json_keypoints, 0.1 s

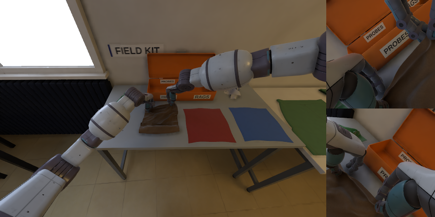R 780 -57 914, -7 -1 -100, 94 35 -7, 0, tips 24 55 151, 30 71 154, 6 66 152. L 803 100 843, 8 -2 -100, -97 21 -9, 21, tips 21 -37 153, 30 -78 154, 6 -79 154. Base. Head 0 45. Camera 195 0 1449, 71 0 -71, 0 -100 0
{"right": {"points": [787.9, -55.3, 1033.3, 770.2, -60.4, 914.3, 789.0, -53.4, 912.9], "thumb": [23.5, 55.2, 151.1], "index": [30.0, 70.8, 154.2], "middle": [6.5, 66.3, 152.3]}, "left": {"points": [793.3, 102.9, 962.9, 783.6, 104.5, 841.6, 823.2, 96.1, 845.1], "thumb": [21.4, -37.4, 153.4], "index": [30.2, -78.1, 154.4], "middle": [5.7, -78.8, 154.5]}, "base": [0.0, 0.0, 0.000], "head": [0.001, 0.786]}

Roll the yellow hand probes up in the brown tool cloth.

{"right": {"thumb": [24.7, 75.4, 141.5], "index": [28.8, 53.5, 146.8], "middle": [6.8, 61.3, 149.6]}, "left": {"points": [793.3, 102.9, 962.9, 784.0, 104.5, 841.6, 822.8, 96.2, 845.1], "thumb": [21.3, -37.6, 153.3], "index": [30.2, -78.2, 154.4], "middle": [5.6, -79.5, 154.5]}, "base": [-0.1, 0.0, 0.000]}
